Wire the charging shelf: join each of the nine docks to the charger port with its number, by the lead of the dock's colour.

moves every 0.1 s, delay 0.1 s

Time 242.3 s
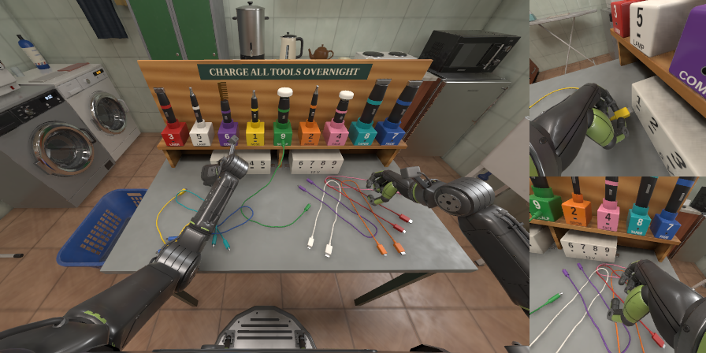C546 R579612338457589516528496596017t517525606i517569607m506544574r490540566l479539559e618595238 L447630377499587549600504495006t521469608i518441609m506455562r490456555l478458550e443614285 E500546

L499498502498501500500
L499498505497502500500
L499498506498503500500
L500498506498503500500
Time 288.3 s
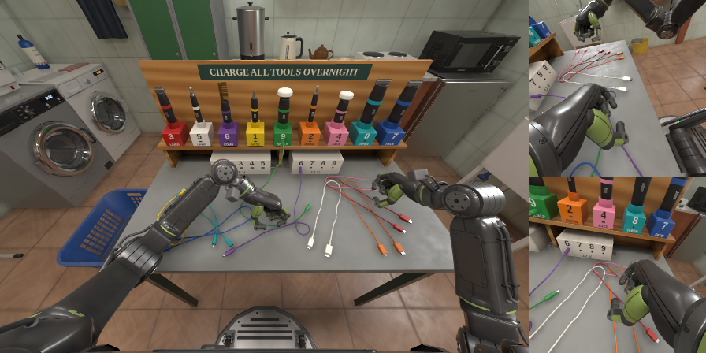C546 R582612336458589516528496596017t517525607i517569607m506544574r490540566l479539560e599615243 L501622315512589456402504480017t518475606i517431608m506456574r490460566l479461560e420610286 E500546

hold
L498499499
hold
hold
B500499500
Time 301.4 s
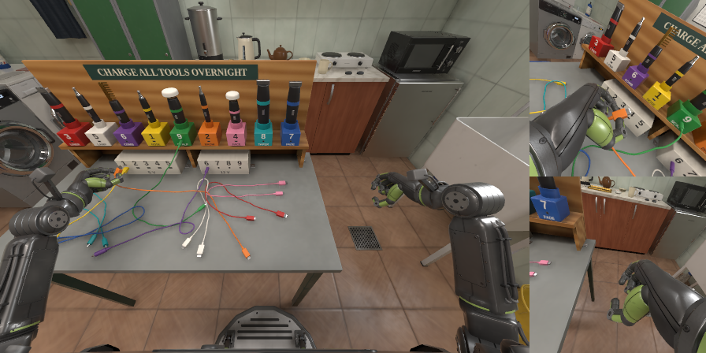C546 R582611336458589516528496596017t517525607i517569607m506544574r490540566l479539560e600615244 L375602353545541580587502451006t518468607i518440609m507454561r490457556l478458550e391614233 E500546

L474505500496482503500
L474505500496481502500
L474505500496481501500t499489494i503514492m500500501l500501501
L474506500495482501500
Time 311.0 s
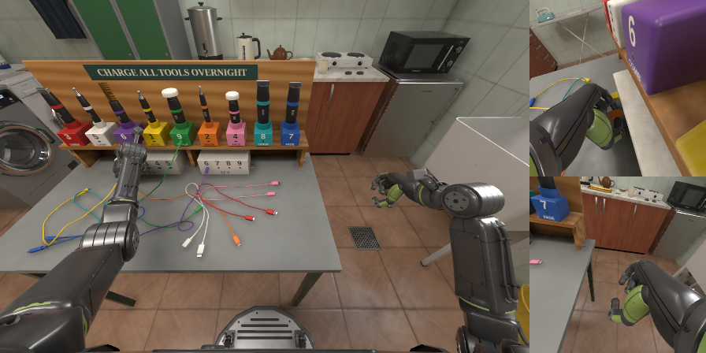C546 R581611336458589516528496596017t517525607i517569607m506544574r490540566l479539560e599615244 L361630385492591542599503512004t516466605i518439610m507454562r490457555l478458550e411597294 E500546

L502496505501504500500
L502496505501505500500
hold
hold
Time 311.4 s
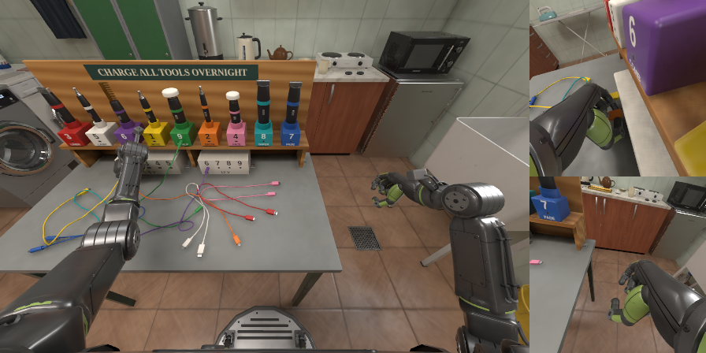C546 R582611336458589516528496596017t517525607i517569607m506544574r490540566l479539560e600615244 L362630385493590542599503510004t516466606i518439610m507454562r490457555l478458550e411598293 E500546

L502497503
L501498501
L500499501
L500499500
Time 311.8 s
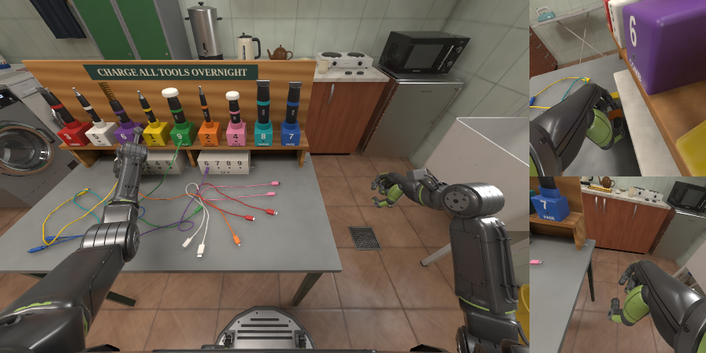C546 R582611336458589516528496596017t517525607i517569607m506544574r490540566l479539560e600615244 L361630384493590543600503509004t516466606i518439610m507454562r490457555l478458550e410598292 E500546

hold
hold
Lt504482490i505523485
Lt502494497i502509496
Lt500501500i500499500
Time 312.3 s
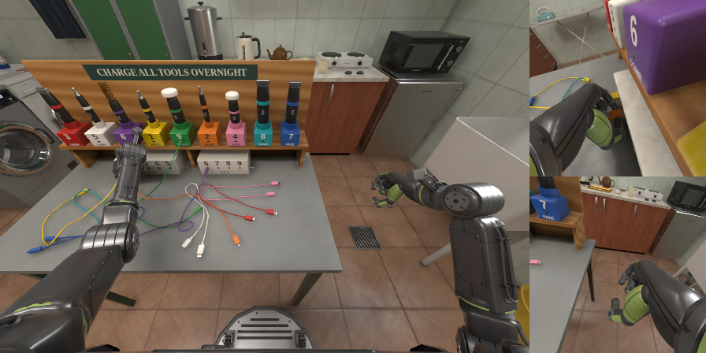C546 R581611336458589516528496596017t517525607i517569607m506544574r490540566l479539560e599615244 L361630384494590543600503509005t516466606i518439610m507454562r490457555l478458550e410598292 E500546

Lt500503500i499497500
Lt500505501i499495500
Lt500510500i499491498m500501505r500502504l500501504
Lt501508500i499491498m500501506r500501503l500501503
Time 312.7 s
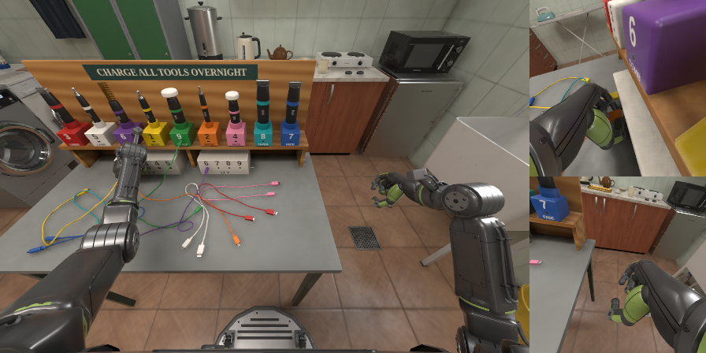C546 R581612335458589516528496596017t517525607i517569607m506544574r490540566l479539560e599615243 L361630384494590543600503509012t516472607i517436609m507455563r490457556l478459551e410598292 E500546

Lt501503500i499491498m500500506r500502507l501502506
Lt501499500m500500506r500501503l501501503
Lm500501505r500503504
Li499495501m500501504r500501503l500500502
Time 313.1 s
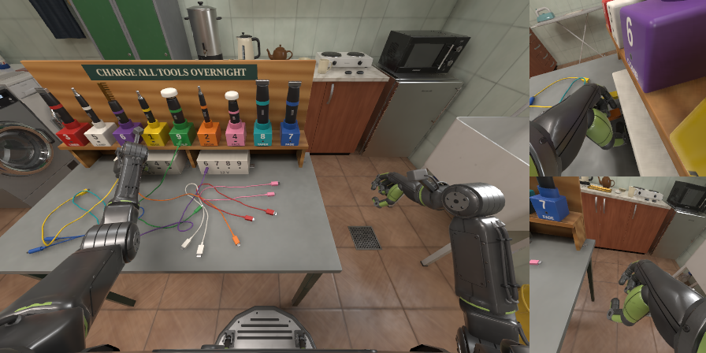C546 R581611335458589516528496596017t517525607i517569607m506544574r490540566l479539560e599615243 L362630385493590543600503509017t517475606i517431606m507456572r490460562l478461556e410598292 E500546

L497500498i499495502r500501503
L497500497m500500501
L497501491r500500502l501500502
L496502484i499496502m500500501e492511487
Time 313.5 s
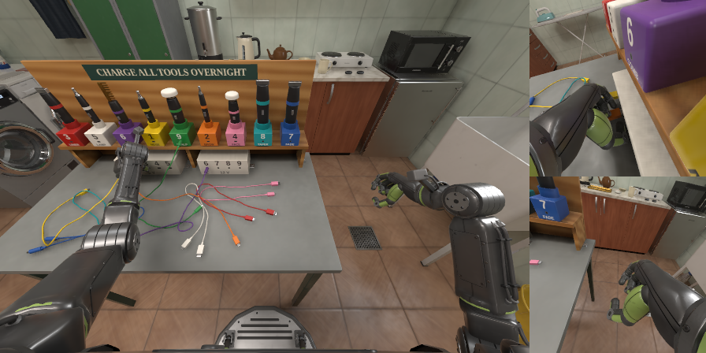C546 R581612335458589516528496596017t517525607i517569607m506544574r490540566l479539560e599615243 L362630383493590543600503509017t517475606i517430607m507456574r490461565l478461558e410600291 E500546

L496503482i499496502r500499501
L496503485499500499500i499497502
L498500492i500502500
Li501504499
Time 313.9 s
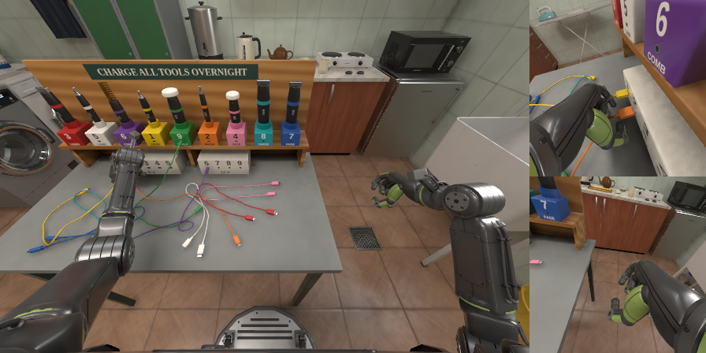C546 R582611335458589516528496596017t517525607i517569607m506544574r490540566l479539560e600615243 L361631378494590543600503509018t517475606i516427609m507456574r490460566l479461559e408603286 E500546

hold
Lt501495500i501506499
Lt500490500i501512500
Lt500490500
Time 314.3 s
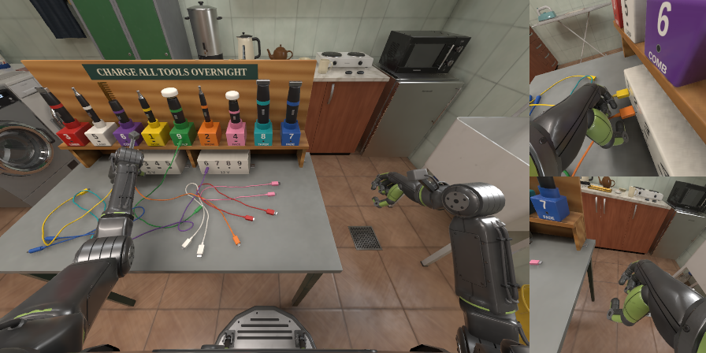C546 R581611335458589516528496596017t517525607i517569607m506544574r490540566l479539560e600615243 L361631378494590542600503509010t518471606i518435608m507456574r490460566l479461559e408603286 E500546

Li501505500
Lt500501499i500502498
Lt501495495i502511493m500500498r500500498l500500498
Lt502484489i504520486m500500497r500500497
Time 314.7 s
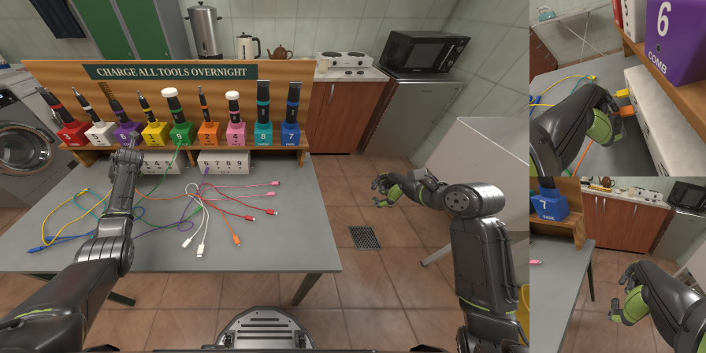C546 R581611335458589516528496596017t517525607i517569607m506544574r490540566l479539560e600615243 L361631378494590542600503509002t517466605i519442606m507456574r490460566l479461559e408603286 E500546

Lt504475483i506525482m500500497l501500497
L500499499t504476484i505522485m500500497r500500497
L500499501t503478486i504520487m500500497r500500497l501499498
L499499502t502481488i504518489m500500497l500500498
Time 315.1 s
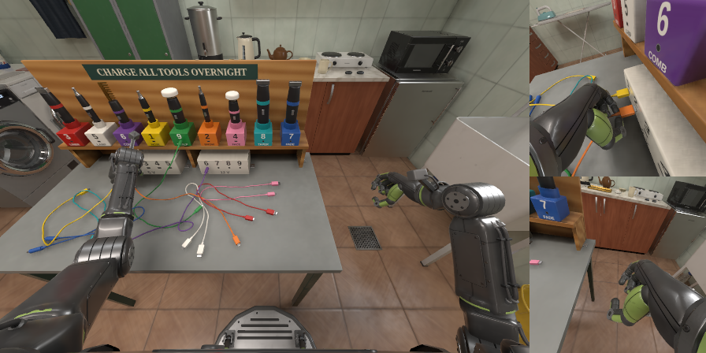C546 R581611335458589516528496596017t517525607i517569607m506544574r490540566l479539560e599615244 L361631378494590542600502509000t518466606i519445607m507456570r490460562l479460556e408603286 E500546

L499498503t502485491i503515492m500500497r500500497l500500498
L500498504t501489494i502512495m500500497l500500498
L500498504t501492495i502509496m500500497r500499497l500499498
Lt501494496i501508497m500500497r500499497l500499498
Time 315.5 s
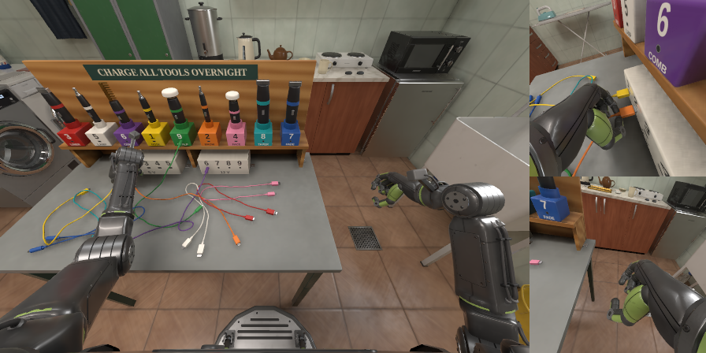C546 R581611336458589516528496596017t517525607i517569607m506544574r490540566l479539560e599615244 L361631378494591542600502509000t517466607i520445608m507456566r490460559l479460553e408603287 E500546

Lt501495497i500506498m500500497l500499498
Lt501496497i500505498m500499498r500499499
Lt501497498i501505498m500499501l500500501
Li501504498m500500503r500499502
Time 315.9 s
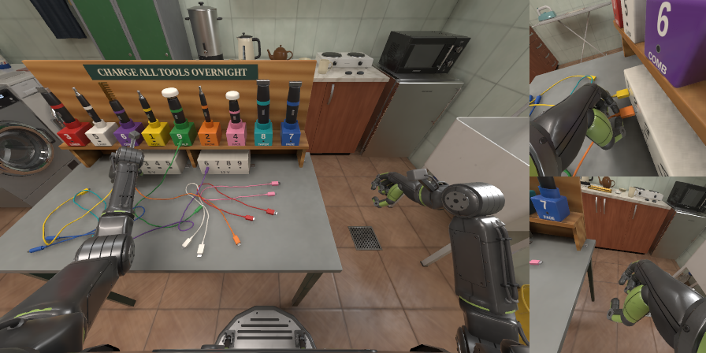C546 R581611336458589516528496596017t517525607i517569607m506544574r490540566l479539560e600615244 L361631379494591542600503509002t517466607i519444609m507455564r490459557l478459552e408603287 E500546

Lm500501504r500500503l501501503
L502497504t501498499m500501504r500500504l501501503
L502496505i501504499m500500503
L502496506501499500500m500500503r500501503l500501502
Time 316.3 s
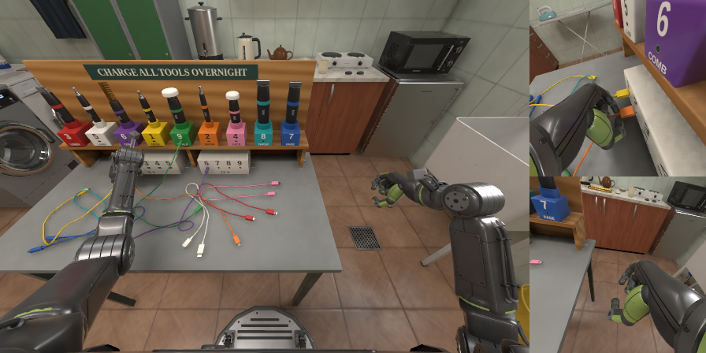C546 R582611336458589516528496596017t517525607i517569607m506544574r490540566l479539560e600615244 L361631379494591542600503509001t517466607i519444609m507456568r490459561l479460555e408603287 E500546

L501495507
L501496508501499500500m499500502l500500502
L502496508r499500501
L504496508m500500502
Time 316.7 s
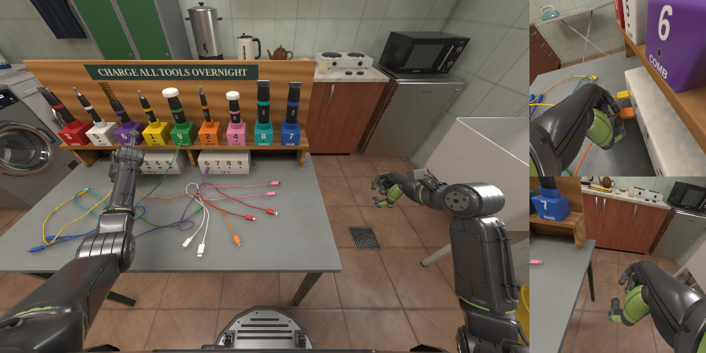C546 R582611336458589516528496596017t517525607i517569607m506544574r490540566l479539560e600615244 L360630379493591542599502512002t517466607i519443610m506456571r490460563l479460557e408602289 E500546

L504497507501500500500r500500501
hold
hold
hold
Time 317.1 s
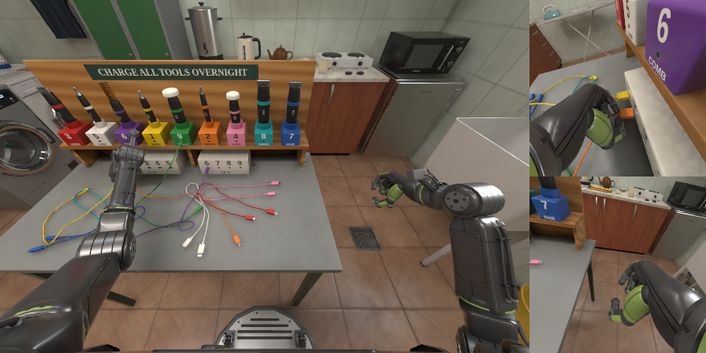C546 R582611336458589516528496596017t517525607i517569607m506544574r490540566l479539560e600615244 L360630379492591542599502513002t517466607i518442610m507457572r490460564l479460558e409601289 E500546

hold
Lt500499499
hold
hold
L505497507
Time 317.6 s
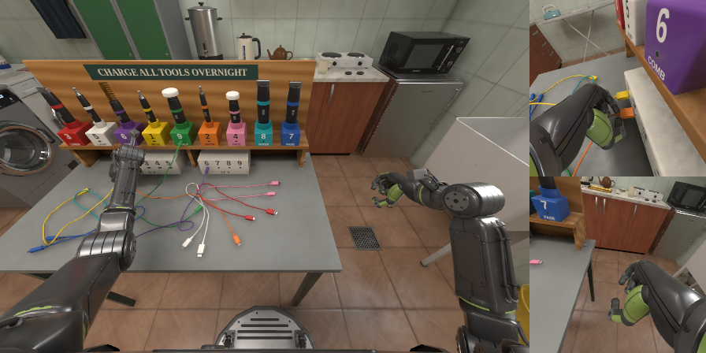C546 R582611336458589516528496596017t517525607i517569607m506544574r490540566l479539560e600615244 L360630379492591542599502513002t517466607i518443610m507457572r490460564l479460558e409601289 E500546

L506496508501500500500
L507495509
L508495510501500500500
Li501506497
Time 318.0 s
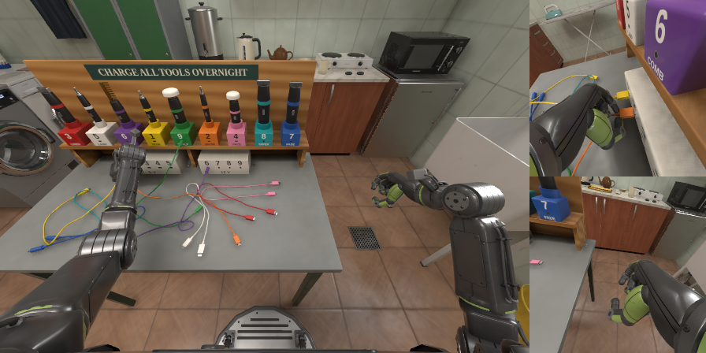C546 R582611336458589516528496596017t517525607i517569607m506544574r490540566l479539560e600615244 L361630380492591541599502515002t517466606i518441611m507456572r490460564l479460558e410601290 E500546

L506496511
L505497510501501501500
hold
L504497510501501500500
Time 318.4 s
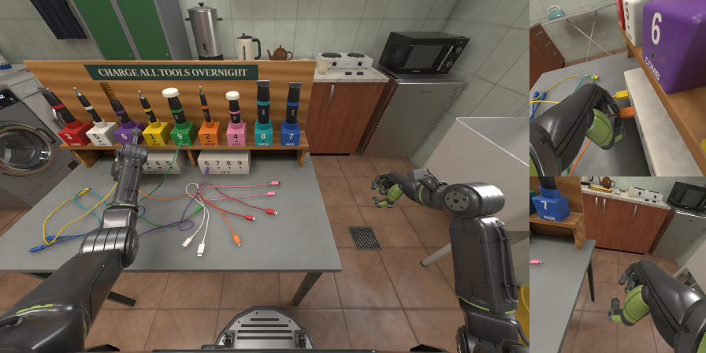C546 R582611336458589517528496596017t517525607i517569607m506544574r490540566l479539560e600615245 L361630380491591541599503516002t517466606i518442610m507456572r490460564l479460558e410600291 E500546

hold
hold
L503498507t500498500i501507498r500500501
L502498504t501495498i502510495m500500499r500500499
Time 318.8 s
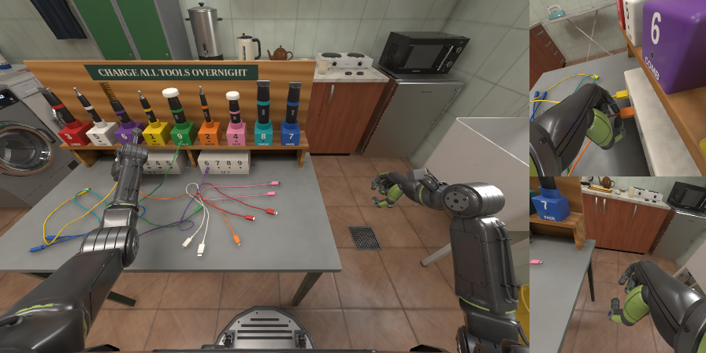C546 R582611336458589516528496596017t517525607i517569607m506544574r490540566l479539560e600615245 L361630380491591541599503516002t517466606i518442610m507456572r490460564l479460558e410600291 E500546

L501499501t502490496i503514493m500500497r500500498l500500498
L500500498t502488493i504516490r500500497
L500499498i503515491m500500497r500500497l501499498
L501499498m500500497r500500497l501499498
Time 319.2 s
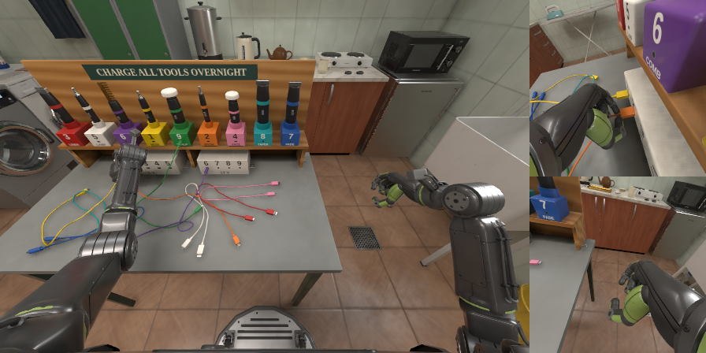C546 R581611336458589516528496596017t517525607i517569607m506544574r490540566l479539560e600615243 L361630379491590542599503515000t518466607i518444609m507456569r490460561l478460556e409602288 E500546

L501499498m500500497r500500497l501499498
Lm500500497l500500498
Lt501487493m500500497r500499497l500500498
hold
Lm500499498l500500498
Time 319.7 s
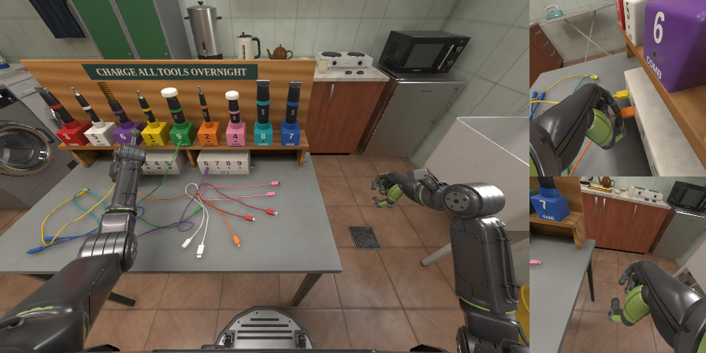C546 R581611335458589516528496596017t517525607i517569607m506544574r490540566l479539560e600615243 L361630378491590542599503514001t518466607i519445609m507456565r491459558l479459553e409602288 E500546

Lt500491495i501508494m500500501r500500502l500500501
L501500498t500499498i500499497m500500506r500501506l501502503
Lt499504500i499492498r500501505l500502506
L501498497t499505501i499491499l500501504
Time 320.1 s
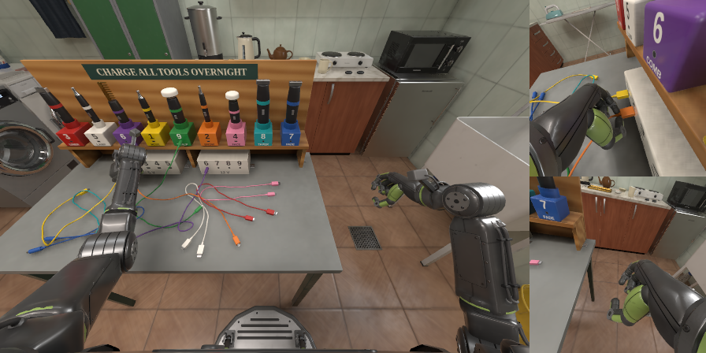C546 R581611335458589516528496596017t517525607i517569607m506544574r490540566l479539560e600615243 L362630379491590542599503514001t518466606i519444608m507456567r491460561l479460554e409602288 E500546

L502492495t500505500i499491500m500500502r499500502l500500502
L501487493t500505500i499494501m499500505l500500502
L500484487t499505500i499495500r500500502
L500483481t499504500r500500502
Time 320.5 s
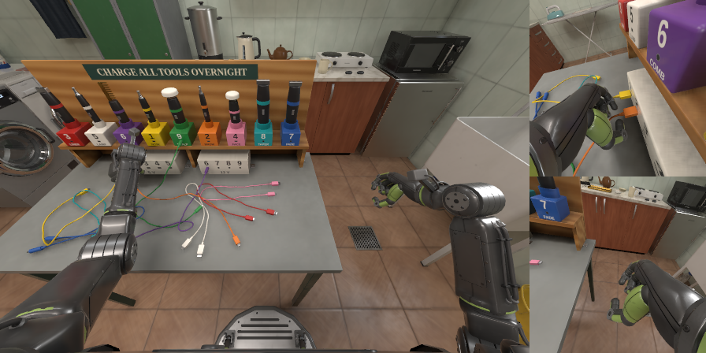C546 R581611335458589516528496596017t517525607i517569607m506544574r490540566l479539560e599615243 L362626376491590542599503514013t518472606i517433608m506457573r490460563l478461558e408604286 E500546

L501481472m500500501r500500502l501500501
L504479466500502500500r500500502
L516482469500508500500e490515473
L529488476501514500500
